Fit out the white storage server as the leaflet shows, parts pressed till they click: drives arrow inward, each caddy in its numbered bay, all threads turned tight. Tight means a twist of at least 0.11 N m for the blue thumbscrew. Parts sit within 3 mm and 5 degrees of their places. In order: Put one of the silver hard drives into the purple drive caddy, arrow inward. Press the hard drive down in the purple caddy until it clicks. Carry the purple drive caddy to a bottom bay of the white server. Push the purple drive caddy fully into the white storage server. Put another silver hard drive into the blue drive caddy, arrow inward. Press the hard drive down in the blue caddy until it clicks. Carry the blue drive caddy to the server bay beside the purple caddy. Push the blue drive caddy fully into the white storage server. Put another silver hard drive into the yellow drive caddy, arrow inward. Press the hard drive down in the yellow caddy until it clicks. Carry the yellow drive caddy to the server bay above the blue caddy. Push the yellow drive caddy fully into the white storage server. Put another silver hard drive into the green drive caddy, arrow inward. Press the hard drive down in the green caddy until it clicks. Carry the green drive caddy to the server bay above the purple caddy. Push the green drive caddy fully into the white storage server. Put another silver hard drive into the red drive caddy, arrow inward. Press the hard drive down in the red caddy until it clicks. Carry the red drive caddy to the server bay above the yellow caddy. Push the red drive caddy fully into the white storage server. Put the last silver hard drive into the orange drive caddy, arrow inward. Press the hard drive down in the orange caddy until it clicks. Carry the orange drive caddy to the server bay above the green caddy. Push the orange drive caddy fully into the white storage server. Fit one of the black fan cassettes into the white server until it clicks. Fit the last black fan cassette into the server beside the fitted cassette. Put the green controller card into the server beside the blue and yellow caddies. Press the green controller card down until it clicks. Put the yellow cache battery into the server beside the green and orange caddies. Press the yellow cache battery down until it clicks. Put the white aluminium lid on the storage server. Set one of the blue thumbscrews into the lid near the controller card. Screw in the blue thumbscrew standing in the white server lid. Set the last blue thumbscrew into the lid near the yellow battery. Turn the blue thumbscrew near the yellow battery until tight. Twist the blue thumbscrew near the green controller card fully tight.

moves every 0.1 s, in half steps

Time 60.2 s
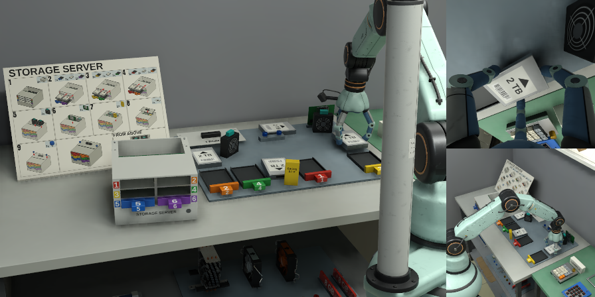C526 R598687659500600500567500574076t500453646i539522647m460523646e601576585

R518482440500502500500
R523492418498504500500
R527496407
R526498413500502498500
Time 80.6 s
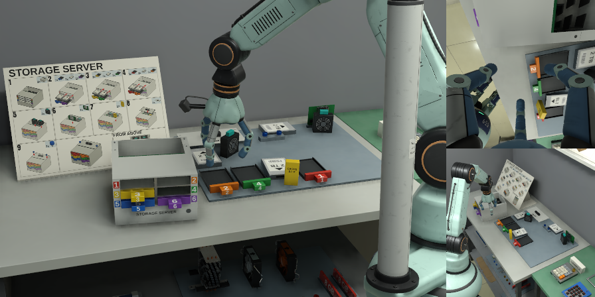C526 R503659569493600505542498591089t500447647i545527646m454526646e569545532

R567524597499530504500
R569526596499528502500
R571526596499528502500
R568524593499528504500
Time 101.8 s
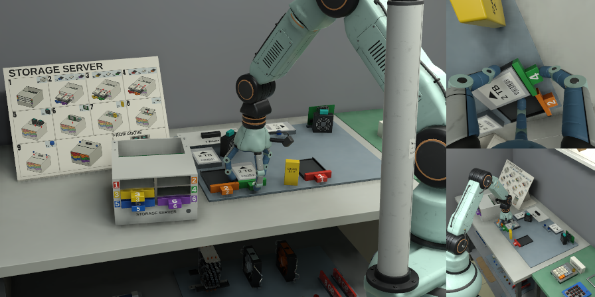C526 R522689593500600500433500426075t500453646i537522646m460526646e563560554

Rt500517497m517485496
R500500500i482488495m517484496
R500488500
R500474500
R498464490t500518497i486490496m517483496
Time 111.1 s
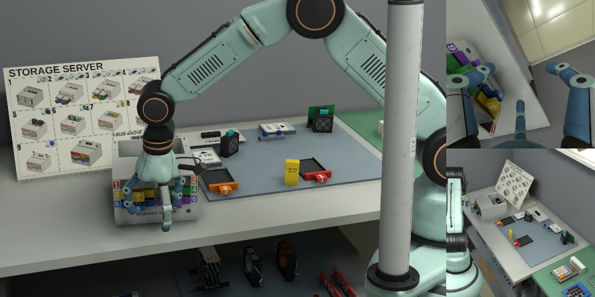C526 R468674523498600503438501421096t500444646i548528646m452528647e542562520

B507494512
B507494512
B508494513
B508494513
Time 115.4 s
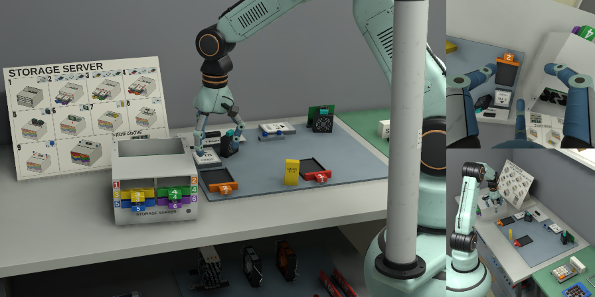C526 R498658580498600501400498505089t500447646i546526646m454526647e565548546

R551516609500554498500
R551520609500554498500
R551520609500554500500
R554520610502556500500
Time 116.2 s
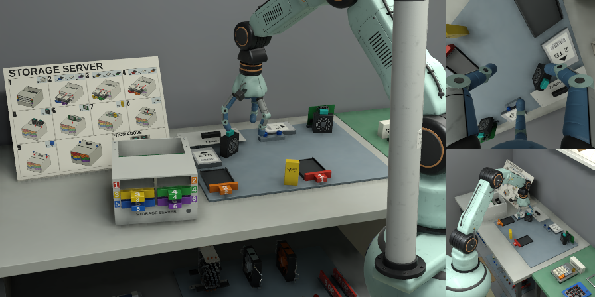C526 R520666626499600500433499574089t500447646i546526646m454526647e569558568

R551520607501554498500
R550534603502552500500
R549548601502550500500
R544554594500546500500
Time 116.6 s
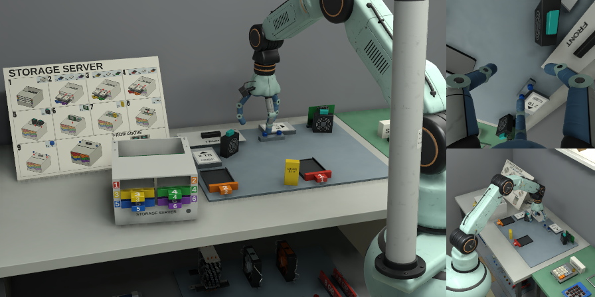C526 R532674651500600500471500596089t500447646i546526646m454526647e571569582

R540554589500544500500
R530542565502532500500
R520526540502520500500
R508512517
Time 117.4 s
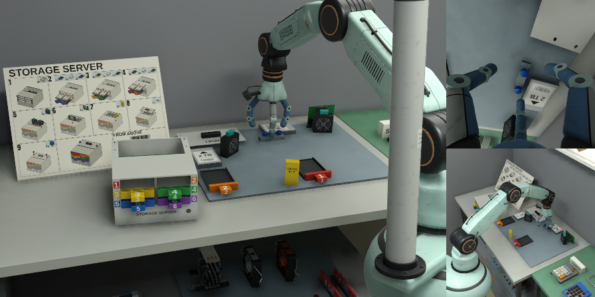C526 R538683664500600500492500600089t500447646i546526646m454526647e572582592

R499510502
R499520504500498500500
R499524504
R499522504500498500500
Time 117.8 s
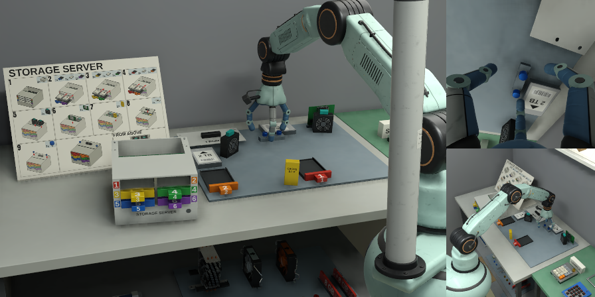C526 R538687665500600500491500600089t500447646i546526646m454526647e572585594

R498514507
R495506514
R496502515
R496500515m501503500
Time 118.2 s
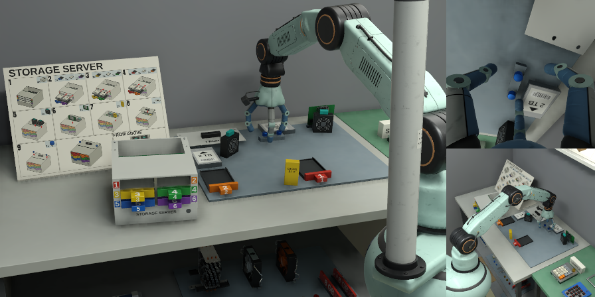C526 R538688667500600500491500600089t500447646i546526646m453523647e571588595

R494500518
R496500515m501504500
R498490509m500504500
R499480502
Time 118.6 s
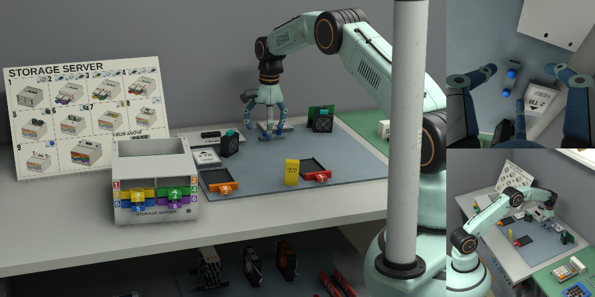C526 R537686670500600500491500600089t500447646i546526646m455527647e571591596

R500476500m500504500
R501478498m499500500
Rm500498500
R500496500
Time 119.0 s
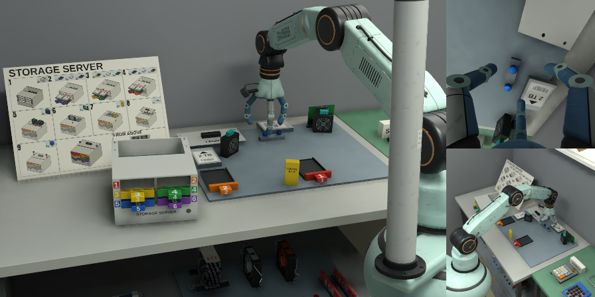C526 R537683669500600500491500600090t500447646i546526646m454528647e572589595

Rm500499500
hold
hold
R499492502
R497476505502500501500e499472502
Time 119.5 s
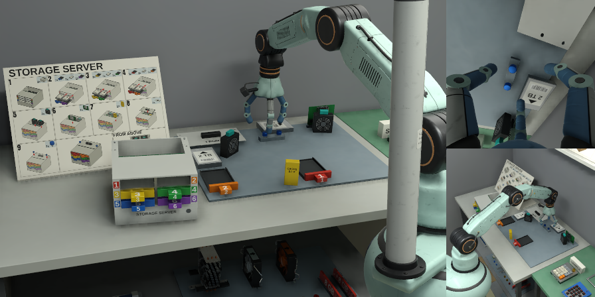C526 R537682670500600500491500600090t500447646i546526646m454527647e572589595

R497460503e497446505
R495456505e494434508
R500478500e494448510
R505496495498500499500e498470507
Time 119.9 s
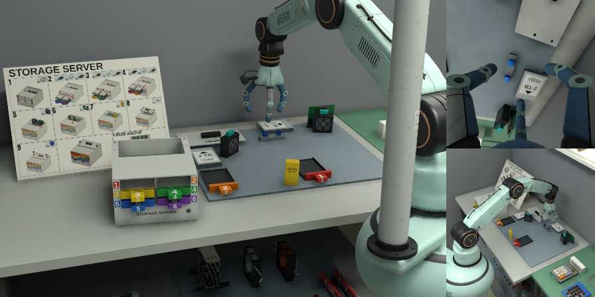C526 R536673670499600501491499600090t500447646i546526646m454527647e571576597

R508510490
hold
hold
hold
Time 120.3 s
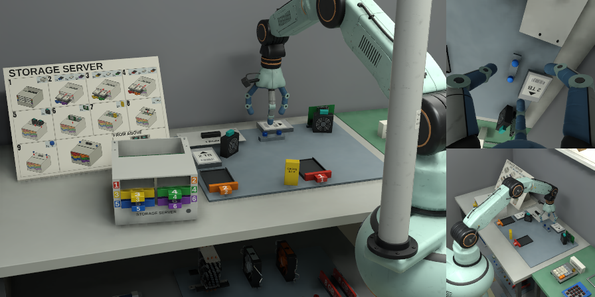C526 R537675669500600500491500600090t500447646i546526646m454527647e571576597

R505506519500508500500
R515516537500516500500
R532528562500528500500
R540534581500538500500
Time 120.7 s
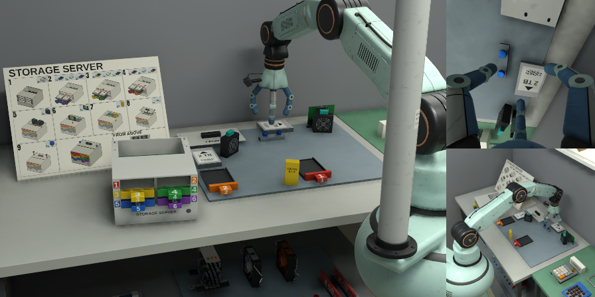C526 R542679679500600500507500600090t500447646i546526646m454527647e572584602

R536532570500534500500
R522520546502522500500
R510508522502510500500
hold
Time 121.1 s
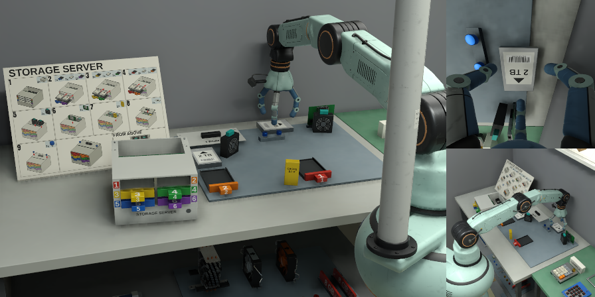C526 R546683687500600500521500598090t500447646i546526646m454527647e575601608

hold
hold
hold
R502508500
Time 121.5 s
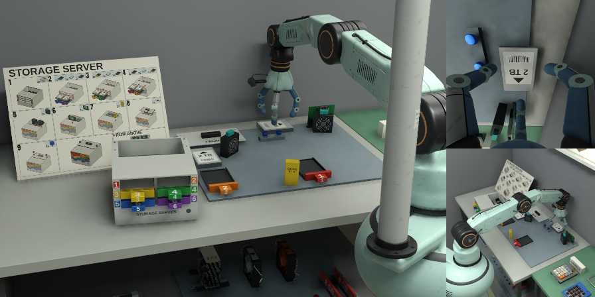C526 R546683688500600500521500598090t500447646i546526646m454527647e575601608

R504518499500502500500
R504524499
R503526497
R501524498
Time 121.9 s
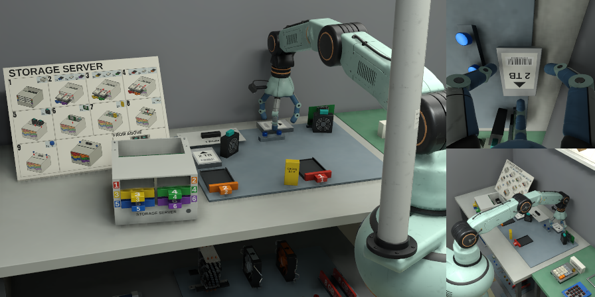C526 R547688687500600500522500598090t500447646i546526646m454527647e576602608

R500520500
hold
hold
R500500500
hold
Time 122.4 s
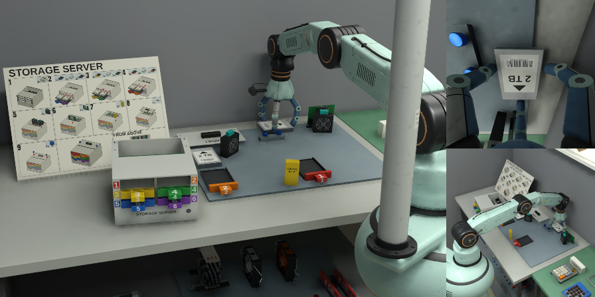C526 R547690687500600500522500598090t500447646i546526646m454527647e576604608

Rt500505500i495497500m504497500
hold
Rt500505500m504497500
Rt500499500i496498500m504498500
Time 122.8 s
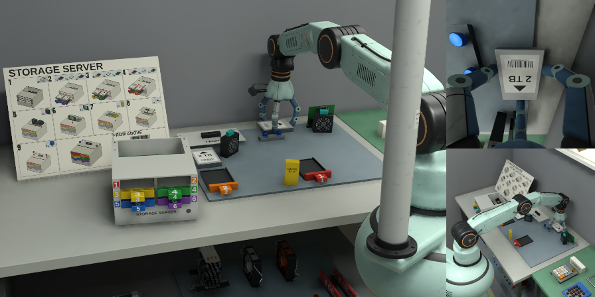C526 R547690687500600500522500598082t500450647i542524646m457524647e576604608

Ri496498500m501500500
Rt500503500i497498500m503498500
Rt500510499i490494498m511494498
Rt500517498i482490496m519489496
Rt500517497i479488495m521488495
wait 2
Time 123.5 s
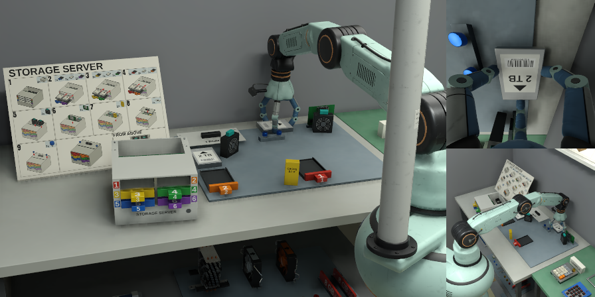C526 R547690687500600500522500598076t500452646i538523646m460523646e576604608

R500486500
R501472498
R503462487500492500500
R509456469500480500500
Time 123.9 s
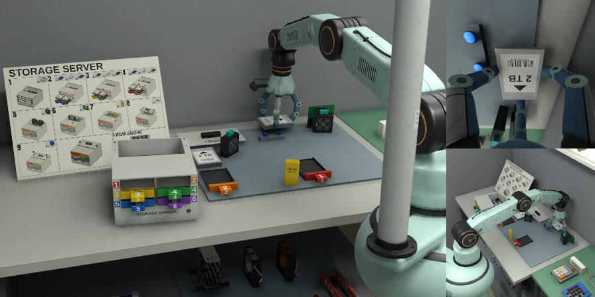C526 R547685685500600500517500599076t500452646i538523646m460523646e576598607

R516464440500460500500
R526478413500442500500
R530488396500432500500
R532496385500424500500
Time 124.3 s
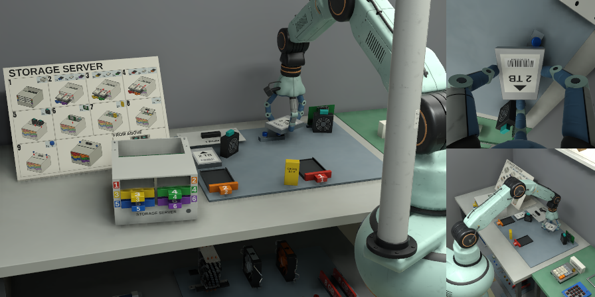C526 R553680666500600501472499596076t500452646i538523646m460523646e578572598

R534504385498422499500
R534508387498424499500
R532512387498424499500i481487495m520490495
R532512385498424499500
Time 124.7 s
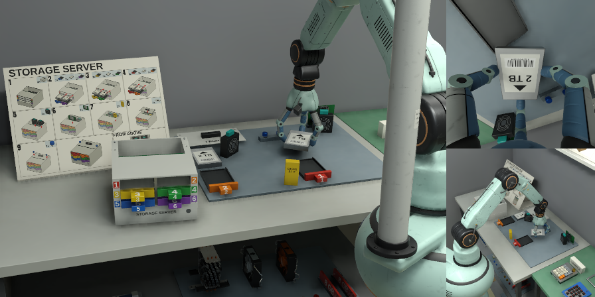C526 R560682642500600501424499565076t500452646i539523646m461523646e580556587

R533512389498426499500
R531510400498432499500
R523508424498448499500
R513504454498468499500
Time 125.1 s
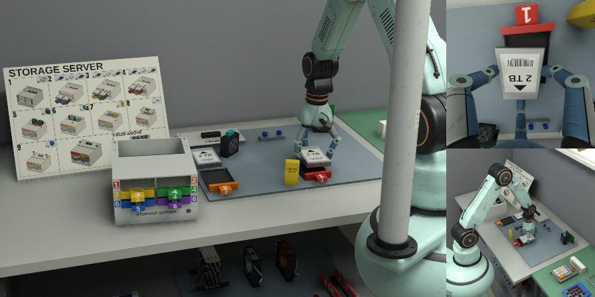C526 R565684624500600501404500528076t500452646i539523646m461523646e582547579

R505502478498484500500
R501500494
hold
hold
hold
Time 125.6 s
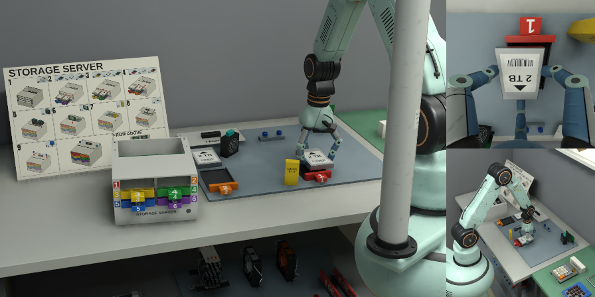C526 R566684621500600500402500521076t500452646i539523646m461523646e582546578

R486500493500500498500
R476504487
R481512490
R493518496
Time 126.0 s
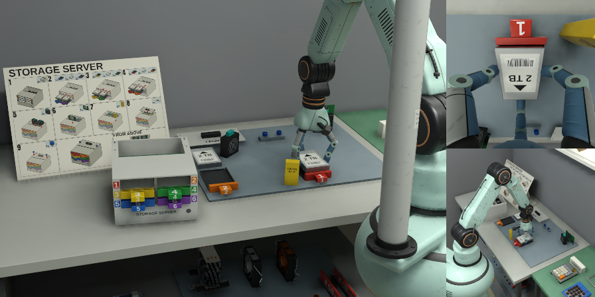C526 R563685619501600500402501521076t500452646i539523646m461523646e580547578

R500518500
R500514500
R500508500
hold
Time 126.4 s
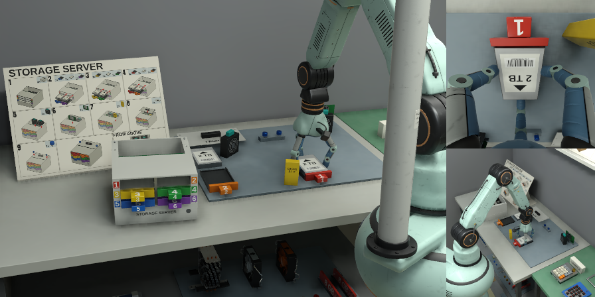C526 R562689619500600500402500521076t500452646i539523646m461523646e579549580

hold
R500500500t500512498i485491497m514492497
Rt500504500i495497500m505497500
Rt500499500i501500500m499501500
Rt500497500i503501500m497502500
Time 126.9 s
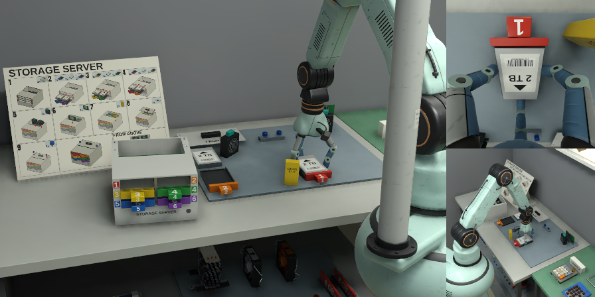C526 R562689619500600500402500521080t500451646i540524647m459524647e579549580

Rt500496500i503502500m497502500
hold
Rt500499500i503502500m498501500
Ri502501500m498501500
Rt500501500m498500500
R500492500
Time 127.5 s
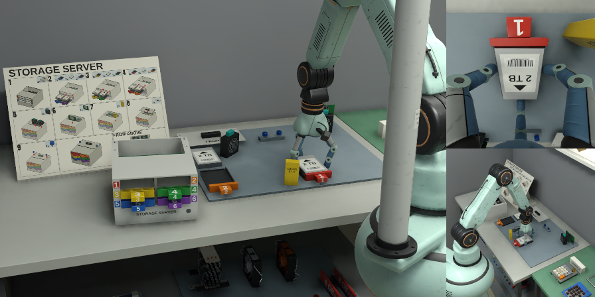C526 R562689619500600500402500521086t500448646i544526647m456526646e579549580

R500486500
R500482500
R500484500
R500490500
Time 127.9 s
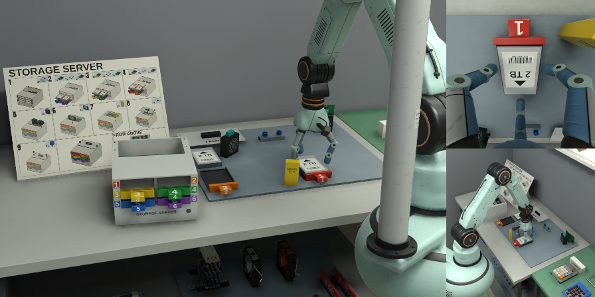C526 R562685619500600500402500521086t500448647i544526647m456525646e580547578

hold
hold
hold
R500500498500484500500t500511500i496497500m509495500
R497500495500468500500
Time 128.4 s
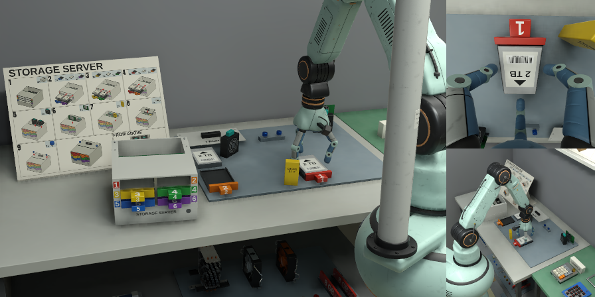C526 R562685619500600500401500517084t500450647i543525647m457525647e580547577

R493498489500450500500t500505500i496497500m504498500
R492498485500434500500t500503500i496498500m503498500
R495500489500442500500i496498500m502499500
R496500493500460500500t500501500i499500500m501499500
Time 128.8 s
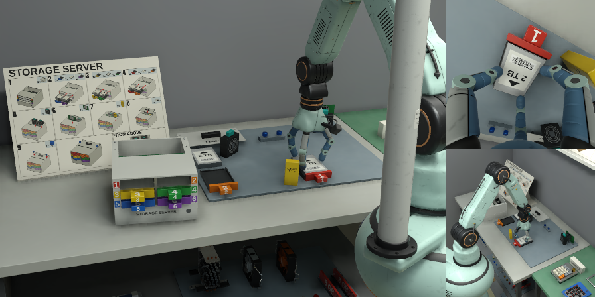C526 R561685616501600500403501475070t500458647i539522647m463521647e579546576

R497500497500480500500t500508498i490495498m510494498
Rt500501500i498499500m501500500
R500508500t500499500
R500516500
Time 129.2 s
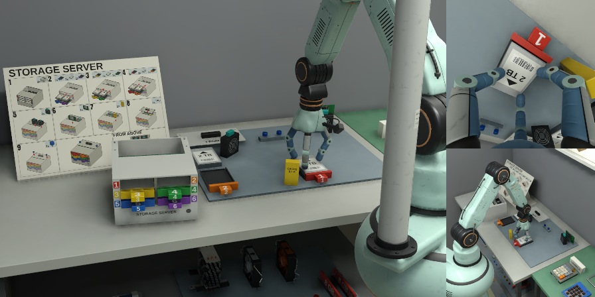C526 R560685616501600500406501467062t500461646i534520646m467519646e579546576

R500520500
R502524500
R502530500t500499501m498501501
R500534500
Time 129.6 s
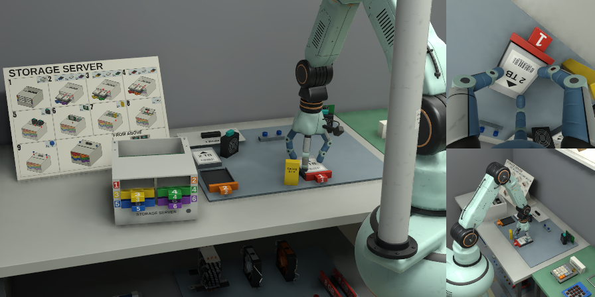C526 R561687616500600501406500467064t500460646i535520645m466520645e578547577

R500536500m497501502
R500534500i500501502
R500524500498500500500t500498502i500500503
R500514500m496501503
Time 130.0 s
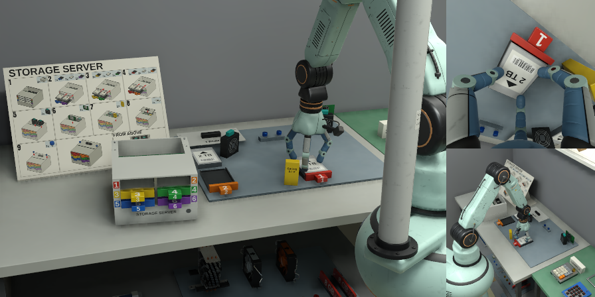C526 R561687616501600501406501467064t500460646i535520645m466520645e578547577

R500512500i501501503
Rm496502502
Rm495502502
Rt500497501
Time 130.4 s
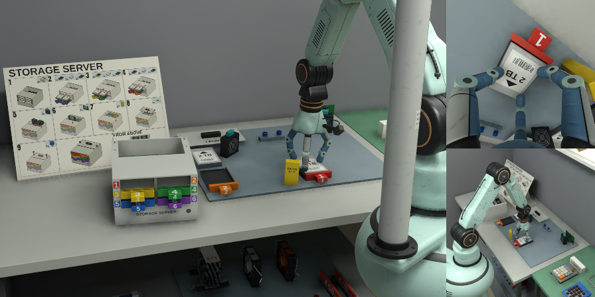C526 R561686616500600500406500466064t500460647i535520647m466519647e578547577

R500512500t500493500i506504501m491505501
R500504500t500482500i516509501m481511501
R501492498500498500500t500479499i518511500m478512500
R506484490500486500500t500489499i518511499m479512498
